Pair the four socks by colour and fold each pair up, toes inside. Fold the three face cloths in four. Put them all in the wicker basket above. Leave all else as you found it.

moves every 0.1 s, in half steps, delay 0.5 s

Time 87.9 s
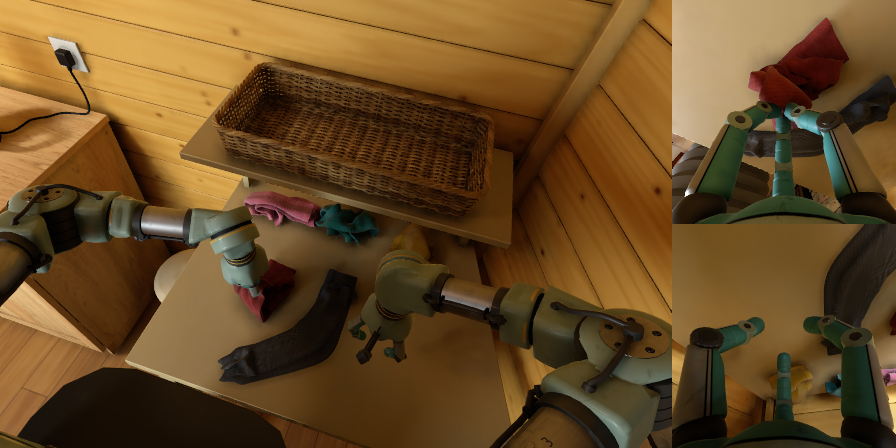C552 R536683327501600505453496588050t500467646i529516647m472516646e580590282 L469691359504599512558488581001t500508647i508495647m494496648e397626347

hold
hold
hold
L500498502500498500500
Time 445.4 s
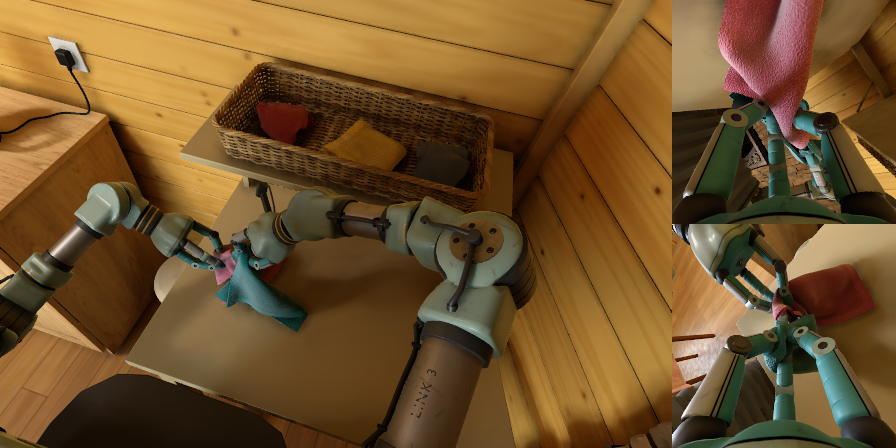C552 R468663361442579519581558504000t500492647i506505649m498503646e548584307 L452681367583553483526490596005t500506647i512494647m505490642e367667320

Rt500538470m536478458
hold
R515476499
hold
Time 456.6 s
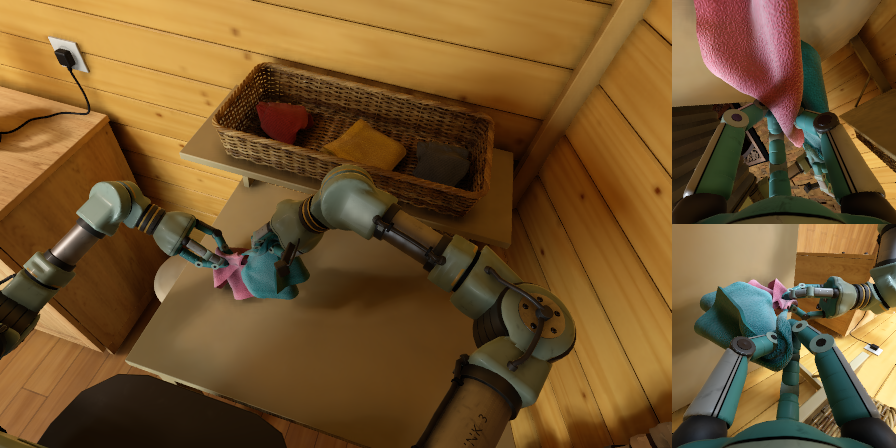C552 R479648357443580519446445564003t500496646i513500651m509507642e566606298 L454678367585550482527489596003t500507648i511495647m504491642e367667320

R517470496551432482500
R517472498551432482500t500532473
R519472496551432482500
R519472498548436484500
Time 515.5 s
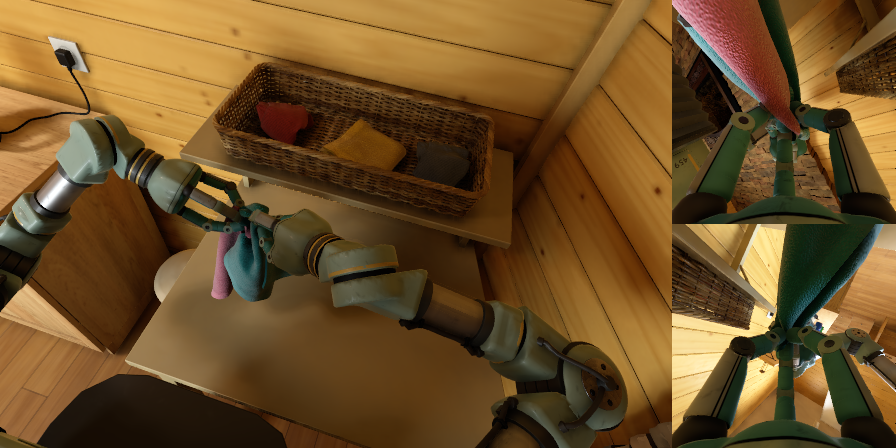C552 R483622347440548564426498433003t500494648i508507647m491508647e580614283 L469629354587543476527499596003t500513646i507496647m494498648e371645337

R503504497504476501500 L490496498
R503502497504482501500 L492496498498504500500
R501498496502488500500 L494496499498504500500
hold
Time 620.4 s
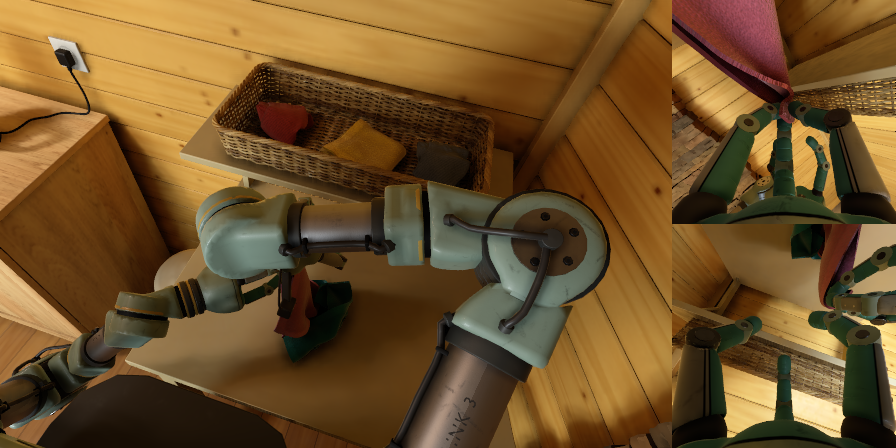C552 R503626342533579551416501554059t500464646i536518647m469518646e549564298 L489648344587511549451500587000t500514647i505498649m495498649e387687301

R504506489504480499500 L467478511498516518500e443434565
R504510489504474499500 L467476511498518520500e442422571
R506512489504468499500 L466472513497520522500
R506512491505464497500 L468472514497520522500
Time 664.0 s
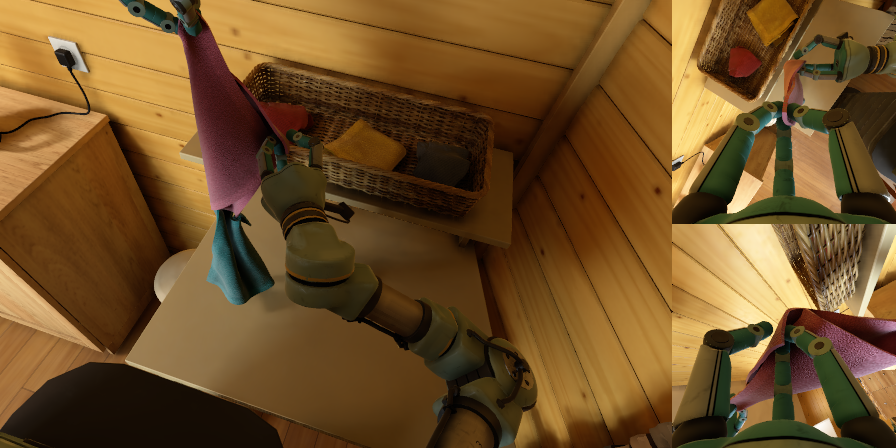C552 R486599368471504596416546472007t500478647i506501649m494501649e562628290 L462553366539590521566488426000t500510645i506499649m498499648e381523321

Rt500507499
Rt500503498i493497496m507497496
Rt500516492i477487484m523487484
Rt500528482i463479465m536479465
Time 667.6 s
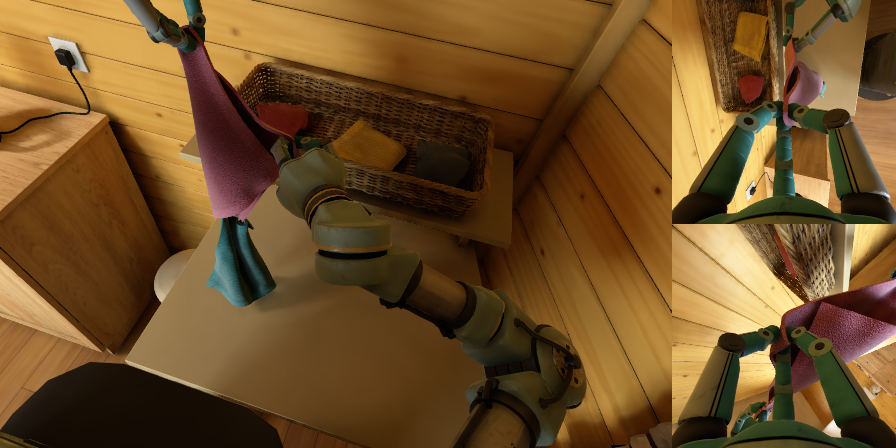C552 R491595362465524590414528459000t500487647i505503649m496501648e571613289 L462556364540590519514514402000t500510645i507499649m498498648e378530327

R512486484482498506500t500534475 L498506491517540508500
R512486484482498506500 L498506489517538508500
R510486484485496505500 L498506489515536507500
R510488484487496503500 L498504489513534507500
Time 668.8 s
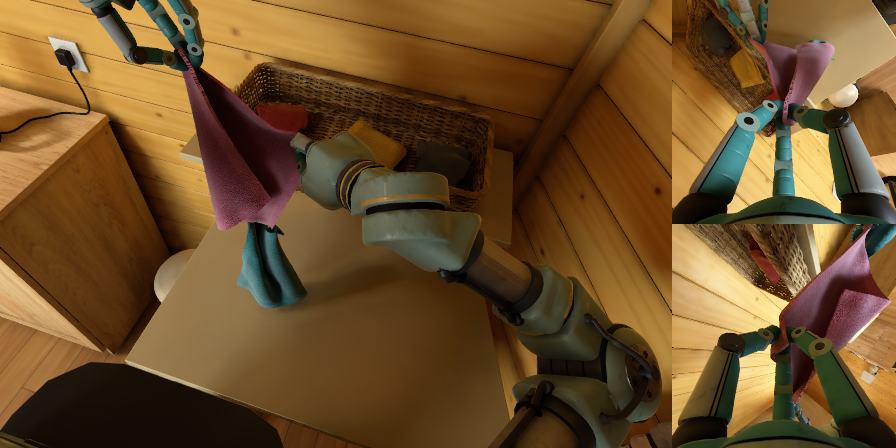C552 R497591356457543579414508449000t500487647i506503649m496501648e579598284 L461560361540590516452536420000t500510645i507500649m499498648e378537332

hold
hold
R502494492497498497500 L499500494505512503500
R505490487493494494500 L500502490509524504500
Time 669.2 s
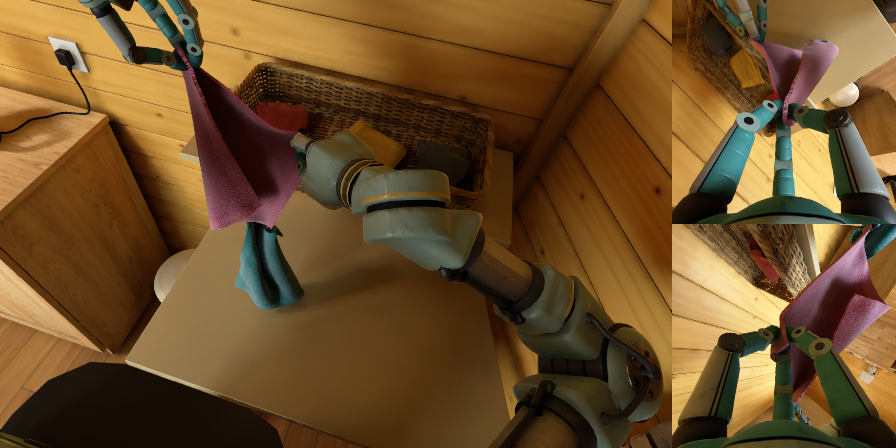C552 R497591356457543579414508449000t500487647i505503649m496501648e579598284 L461559361540590516452536420000t500510645i507500649m499498648e378537332

R508486483491492492500 L499506487513536505500
R511486480490490490500 L499506487515540505500
R511486480490490490500 L497508487515542505500
R511484478490490490500 L497508485515542505500
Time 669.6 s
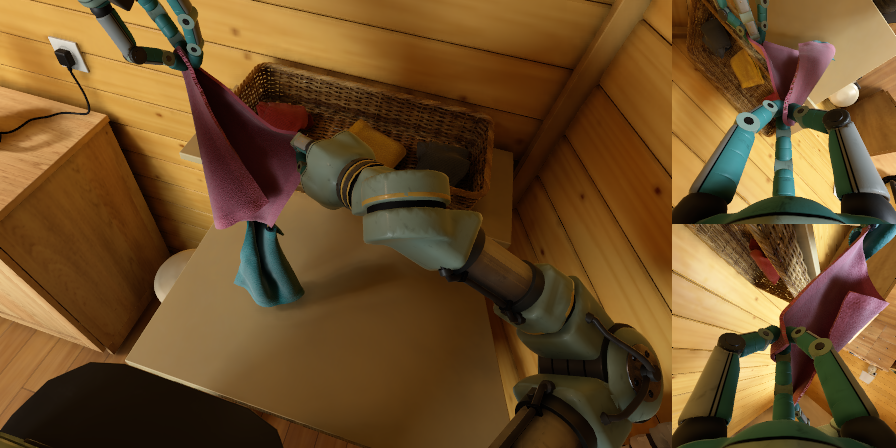C552 R497591356457543579414508449000t500487647i505503649m496501648e579598284 L461559360540590516452536420000t500510645i507500649m499498648e378537332

R511484478490490490500 L498508483517542506500
R511484478490488490500 L498508483517544506500
R511484476488488489500 L498508483517544506500
R511484476488488489500 L498508483517544506500m538524453
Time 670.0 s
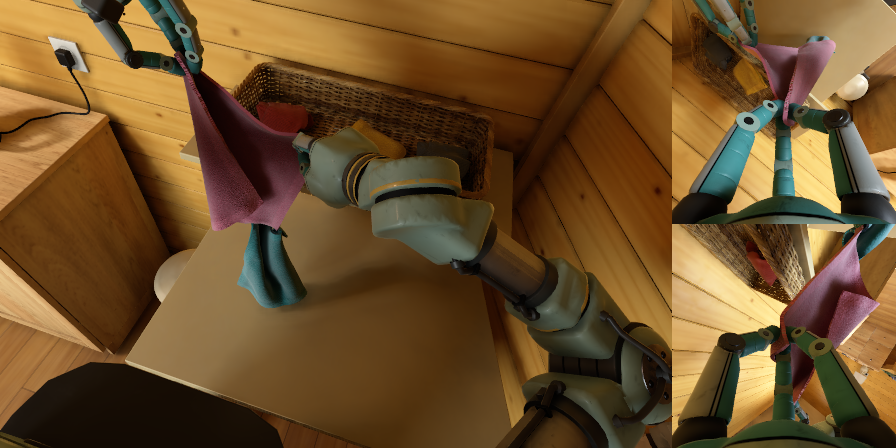C552 R498589354456548576417509445000t500487647i505503649m496501648e580594283 L461560359540590515439539431000t500510645i508500649m499498648e377539333

R511484476490490490500 L498508483517544506500
R511484476490490490500 L498508483517544506500m538524454
R509484475490490490500 L498508483515542505500
R509484475490490490500 L498508483515542505500
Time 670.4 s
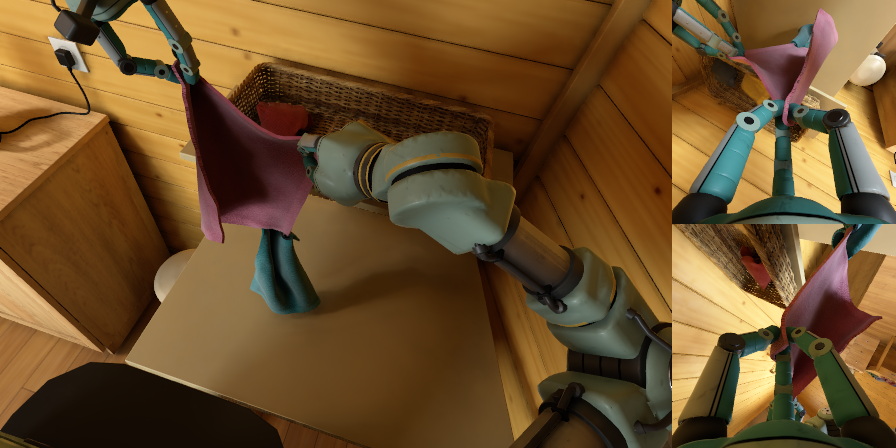C552 R500588351455555570421511440000t500487647i505503649m496501648e581588281 L461562357541590514423542452000t500510645i508501649m500498647e377542335

R509484477490490490500 L498508483515540505500
R509484477490490490500 L498508483515540505500
R509484479491490492500 L497508485513536505500
R507486479491492492500 L497506485513534505500
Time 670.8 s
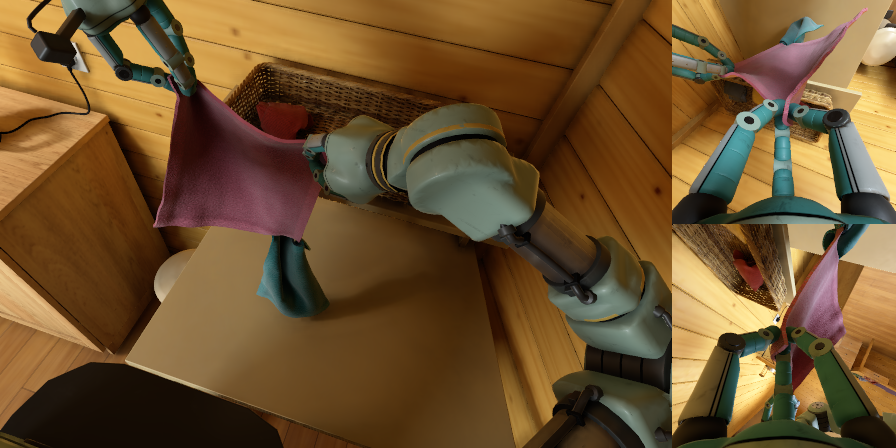C552 R502586347454562563425511434000t500487646i505503649m496501648e582583279 L461564355541590513413543477000t500510645i508501649m500497647e377545337

R508488481491492492500 L497506487513532505500
R506488483493494492500 L499506485511530504500
R506490483493494492500 L499506487509528504500
R503490484495494495500 L499504487507524504500m534526456
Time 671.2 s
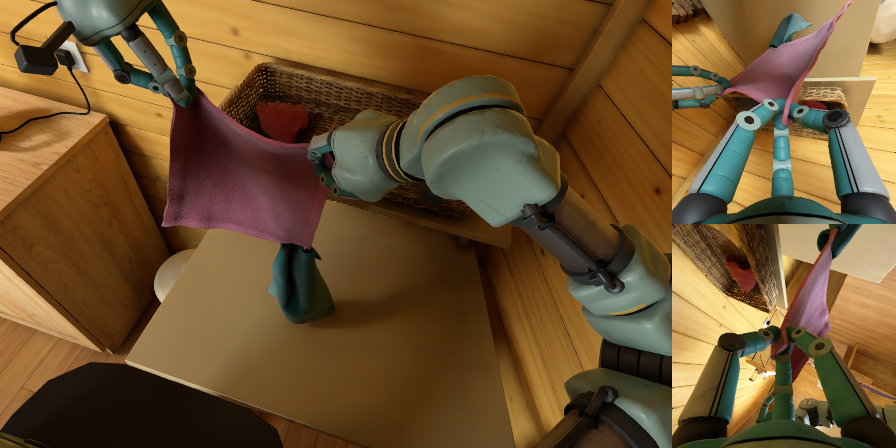C552 R504584343454568557430512430000t500488646i505503649m496501648e583578278 L461566352541590511409541502000t500510644i509502649m502497646e377548339

R503492486495496495500 L498502489507520504500e510516510
R503492488497496495500 L498502491506516501500
L499500494506512501500
R501496494498498498500 L499500496
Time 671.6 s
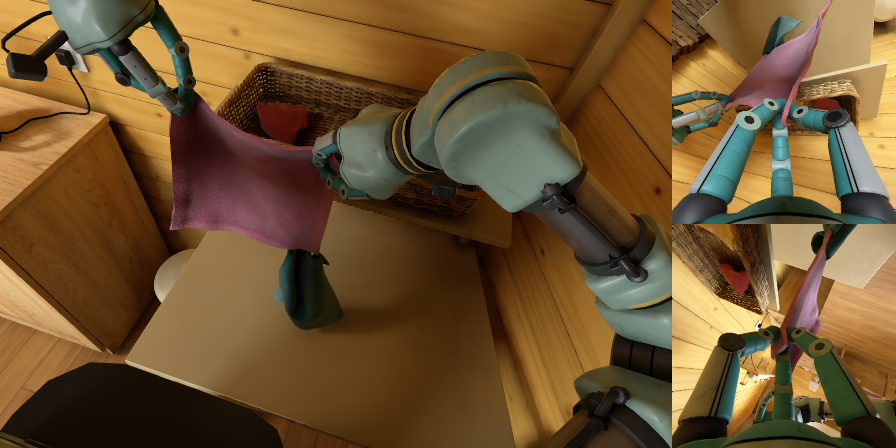C552 R505582340455573551434511426000t500488646i505503649m496501648e583575277 L461567350541591510410538522000t500509644i509502649m503496646e377550340

L499498496
hold
hold
R498496498
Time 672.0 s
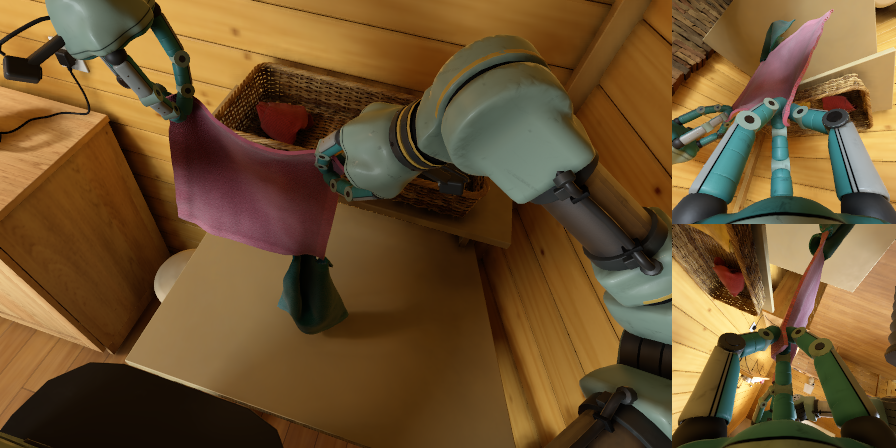C552 R506581338456576548436511424000t500488646i505503649m496501648e583572277 L461568349540591509413535535002t500509644i510503649m505496645e378552341

hold
hold
hold
hold
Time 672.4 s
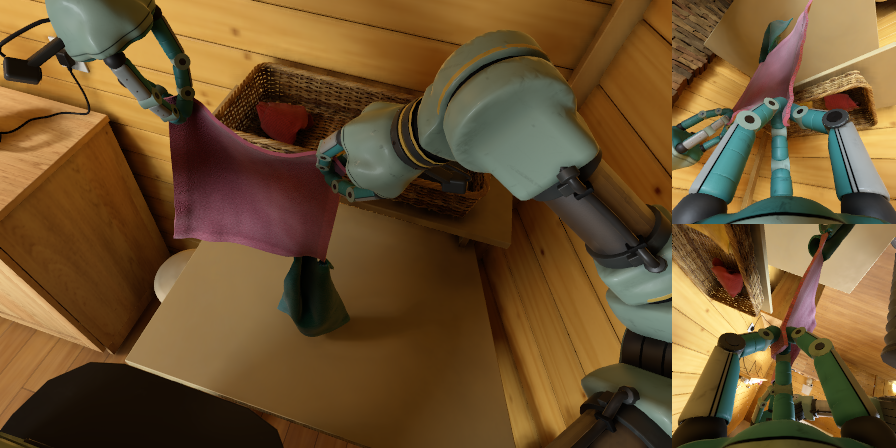C552 R507581338456576547437511423000t500488646i505503649m496501648e583572277 L461568349540591509414534538002t500509644i510503649m505495645e379553341

L499498496502502500500
R499496496 L499498496502504500500
R499496494500498498500 L499500494504508501500
R500496492 L499500494506512501500
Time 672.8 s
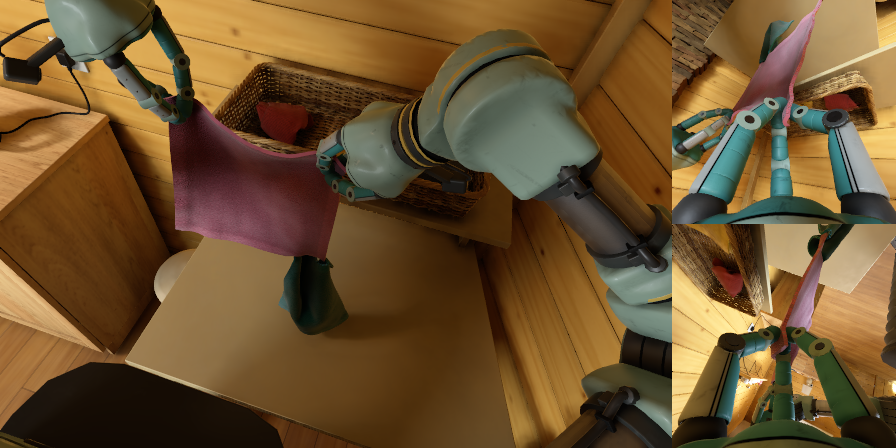C552 R507581338456576547437511423000t500488646i505503649m496501648e583572277 L461568349540591509414534538002t500509644i510503649m505495645e379553341

R500496490499496496500 L498502491508516500500
R501496488499496496500 L498502491510520500500t500471479
R501496486499494496500 L498504489512524501500
R501496486499494494500 L498504489514528503500
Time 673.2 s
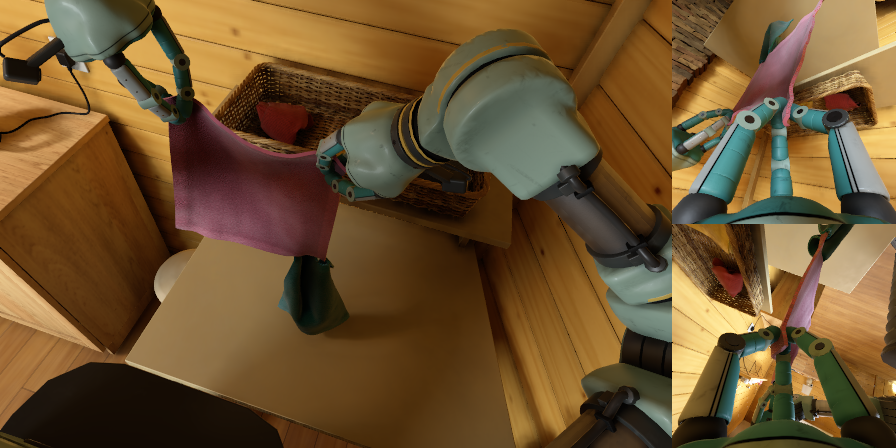C552 R507581338456576547437511423000t500488646i505503649m496501648e583572277 L461568348540591509414533539002t500509644i510503649m505495645e379553341

R501496484499494494500 L499506487516532503500
R504494482499494494500 L497508485516534503500
R502494482499492494500 L498506483518536502500
R502494480500492492500 L498506483518538502500
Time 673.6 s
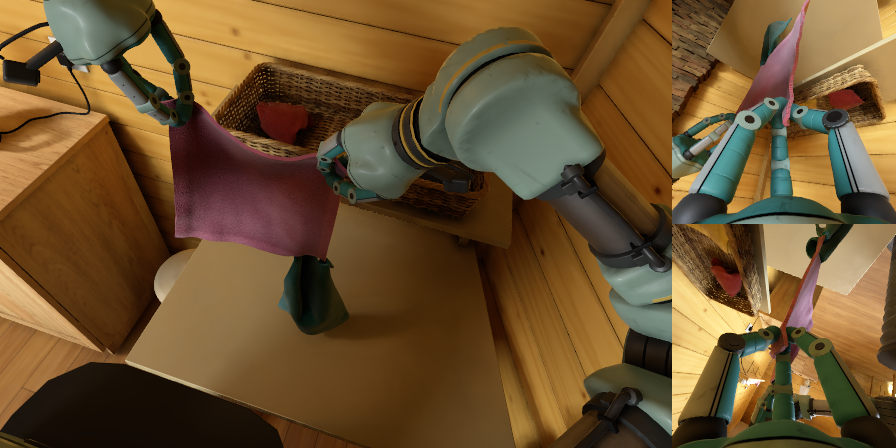C552 R507581336457577546439512422000t500488646i505503649m496501648e583571276 L461569348540591510418532547002t500509644i510503649m505495645e379554342

R502494480500492492500 L498508483520540502500
R502494480500492492500 L498508483520542502500
R504494480500492492500 L498508483520542502500m531526458
R505494478498492491500 L498510483520542502500e515532514
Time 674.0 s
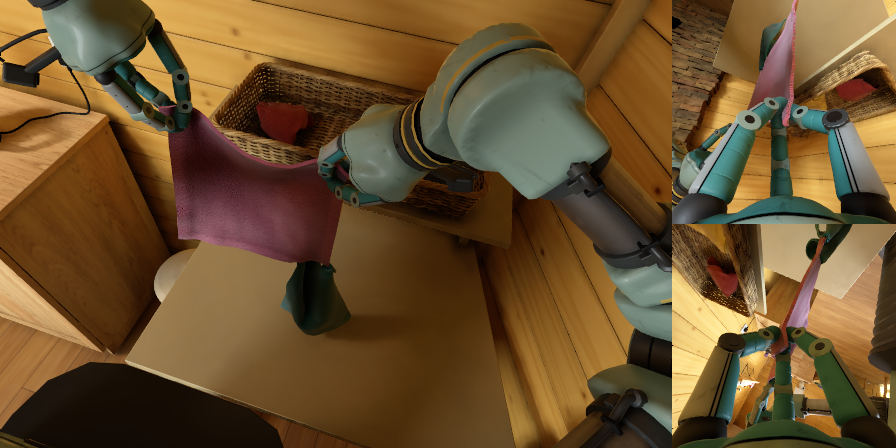C552 R507580334458579544442513420000t500488646i505503649m496501648e583570276 L461570346541591510427526563002t500509644i510503649m506495645e379556343

R505494478498492489500 L498510483522542505500
R503494478498492491500 L499510484522544505500
R502494480500492490500 L498508483522544503500
R502494480500492492500 L498508483520542502500
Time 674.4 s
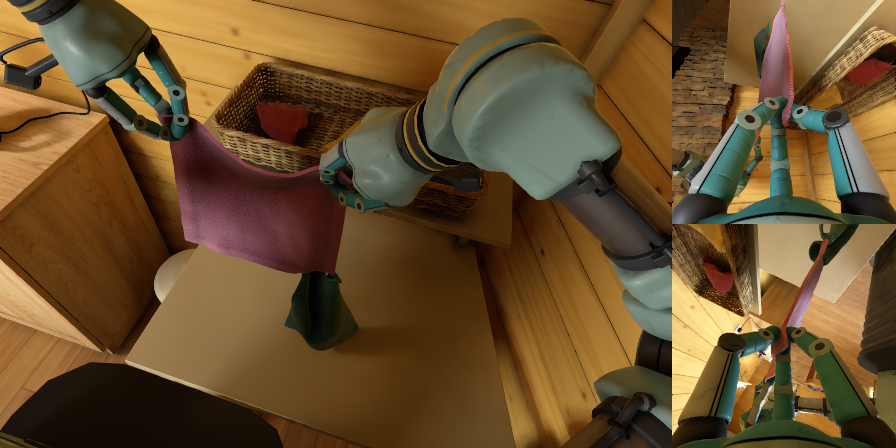C552 R508580331459581542446516417000t500488646i505503649m496501648e583568275 L460572344542590511442517580003t500509644i510504649m506495645e380560344

R502494480500492492500 L498508483520540502500
R502494480500492492500 L497508485520540502500e503518505
R502494480500492492500 L499508485520538502500e499516504
R502494482500492492500 L499508485518536502500
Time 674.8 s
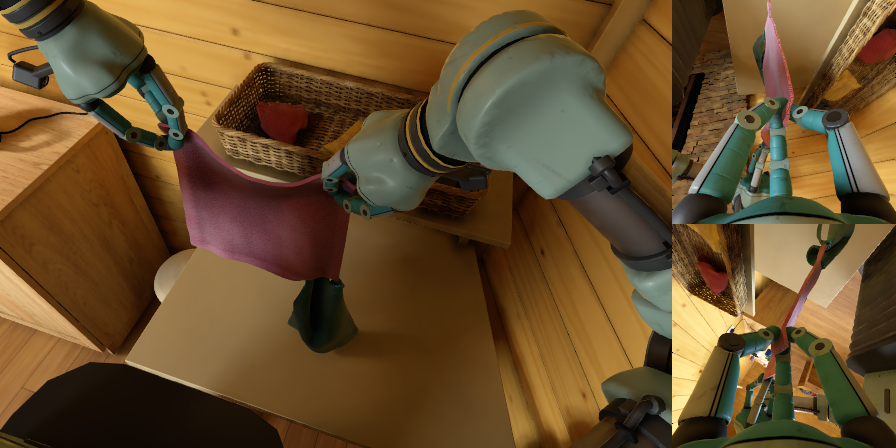C552 R509580328462583540451518415000t500488646i505503649m496501648e583566274 L460574341543590511463506593003t500509644i510503649m507495644e381564346

R502494482497492493500 L499506485516534503500
R501496484499494494500 L497506487516532503500e500508502
R501496486499494494500 L496504489514528503500e498508502
R501496486 L498504489512524501500e498510502
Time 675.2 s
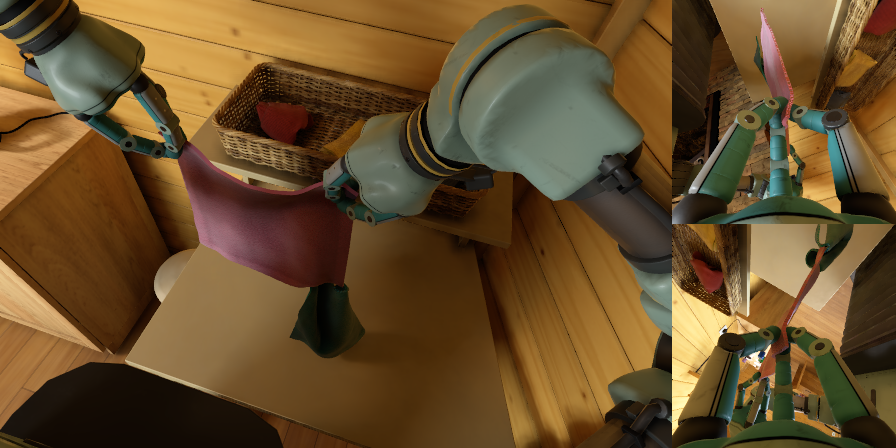C552 R510579325464585538455520413000t500488646i505503649m496501648e583564273 L460575339544589511486494599003t500509644i510504649m507495644e383567347

R501496488499496496500 L498502489510522500500
R500496490499496496500 L498502491508518500500
R500496492 L497500493506514501500i451518449
L499500496504508501500
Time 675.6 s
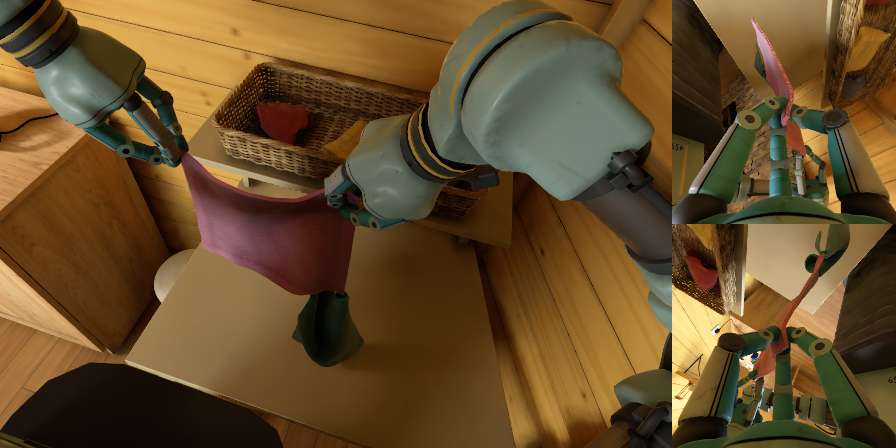C552 R510579323466587536460521411000t500488646i505503649m496501648e583563272 L460577337545589511506485599003t500509644i511504649m507495644e383569348

hold
L499498496502502500500
hold
hold
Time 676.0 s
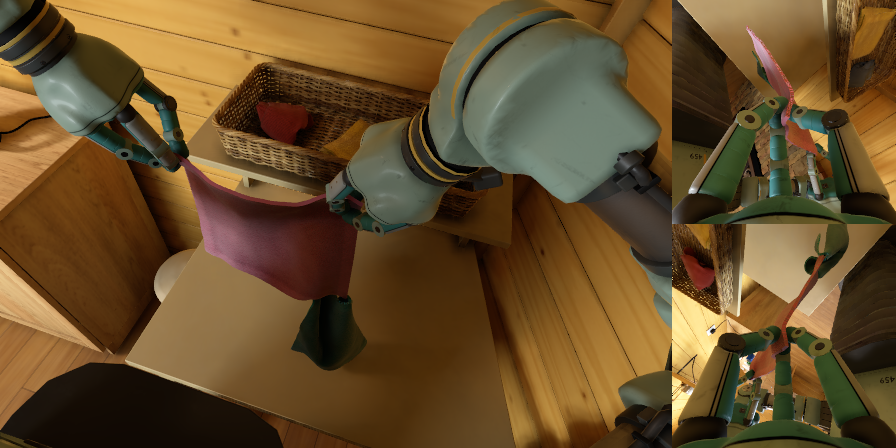C552 R511579321467588535463522410000t500488646i505503649m496501648e583562271 L460578336546588511519478596004t500509644i511504649m508495644e382570348

L498498498
hold
hold
hold
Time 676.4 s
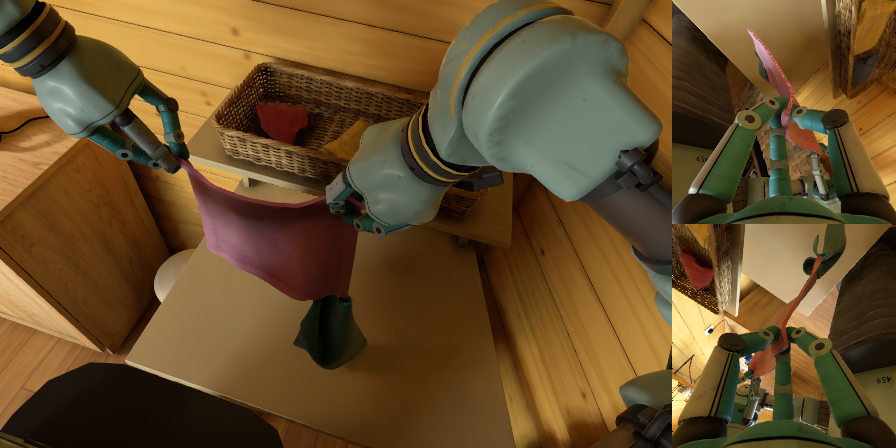C552 R511578321468588534464522409000t500488646i505503649m496501648e583561271 L460578336546588510523477595004t500509644i511504649m508495644e382570348

L498498500
hold
hold
hold
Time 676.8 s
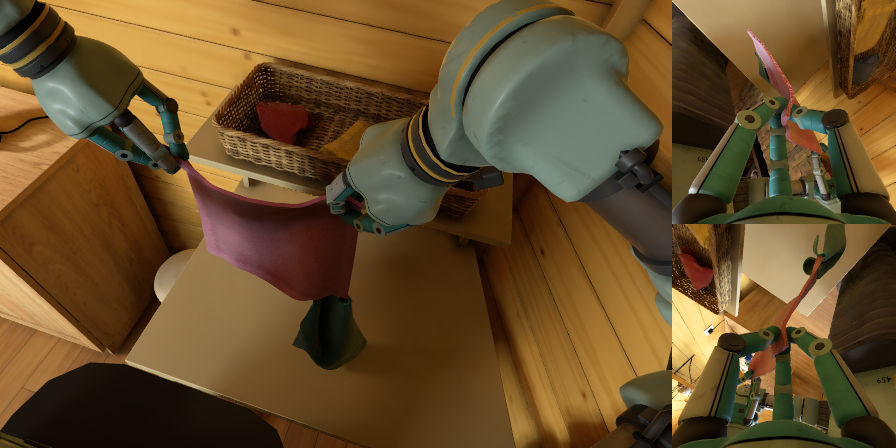C552 R511578321468588534464522409000t500488646i505503649m496501648e583561271 L460578336546588511523477595004t500509644i511504649m508495644e383570348

hold
hold
hold
hold
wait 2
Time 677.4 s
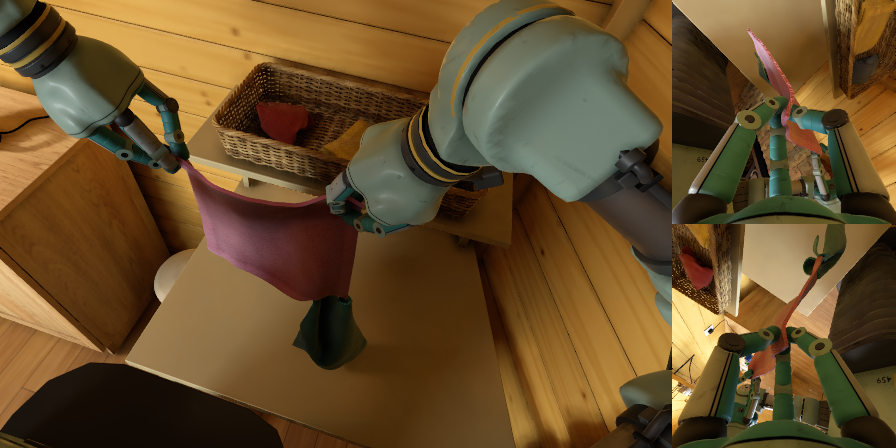C552 R511578321468588534464522409000t500488646i505503649m496501648e583561271 L460578336546588511523477595004t500509644i511504649m508495644e382570348

L498498498
hold
hold
hold
hold
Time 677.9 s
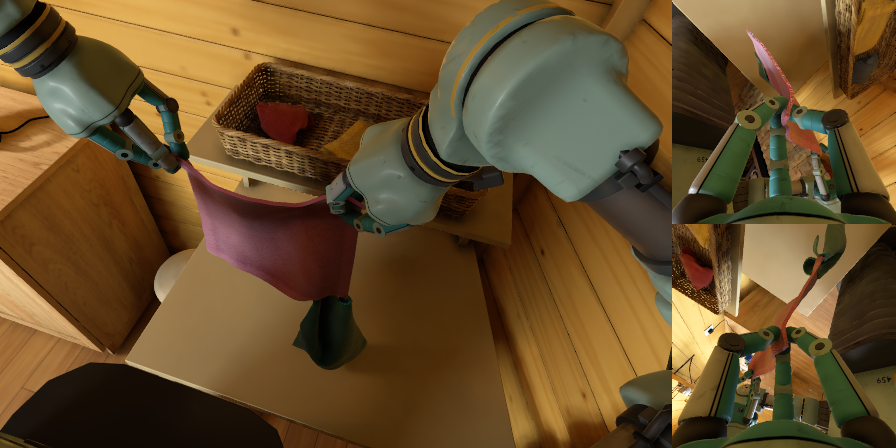C552 R511578321468588534464522409000t500488646i505503649m496501648e583561271 L460578336546588511523477595004t500509644i511504649m508495644e382570348

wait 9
R497496493501500496500 L495498493504500501500
R494498489504500493500 L494498489505500503500
R490498479505502485500 L492498480511498506500
R487498473507502477500 L489500473512496509500
R485498466508504473500 L487500466516496512500e491448484
R484500462511504470500 L484502462517494514500
R484502462511504470500 L484502462519494514500
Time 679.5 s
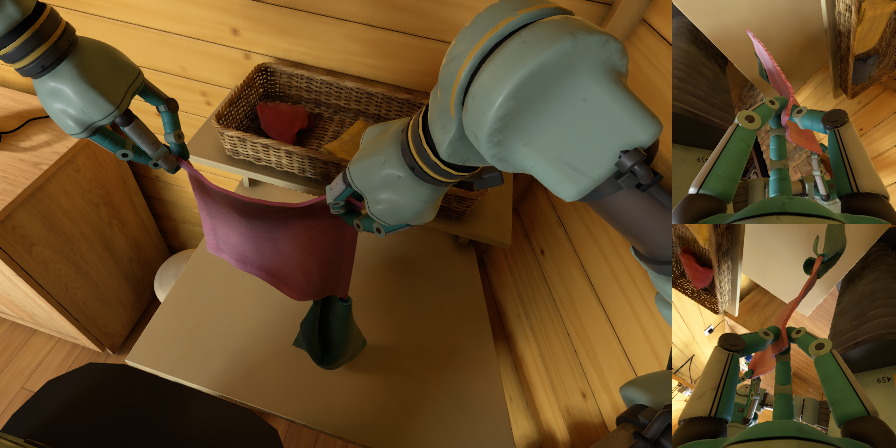C552 R511578321468588534464522409000t500488646i505503649m496501648e583561271 L460578336546588511523477594004t500509644i511504649m508495644e382570348

R485504466508504471500 L485504464518496512500
R487504473507502477500 L489504473514498511500
R492506480504502482500 L492506480510498508500
R494512489 L494512489
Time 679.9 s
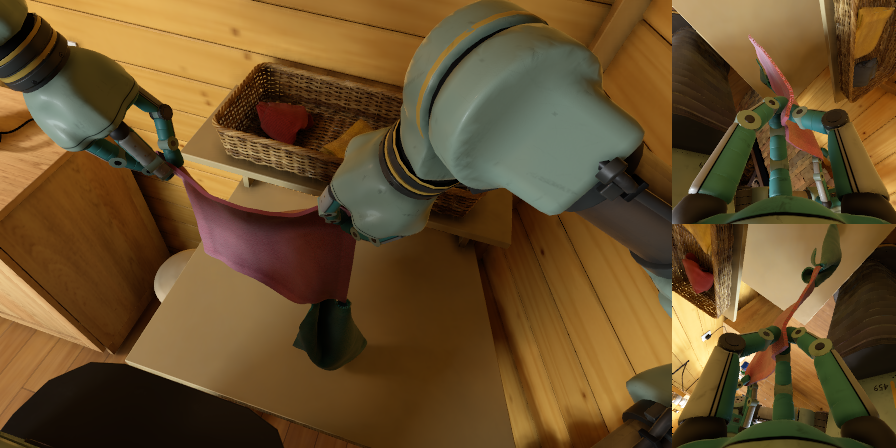C552 R510579317478590538465529411000t500488646i505503649m496501648e581556271 L459579333542589517522472593004t500509644i511504649m508495644e382565346

R497520495501500496500 L497520495
R498532500 L500532500
R500544500 L500544502
R500550502 L502550502
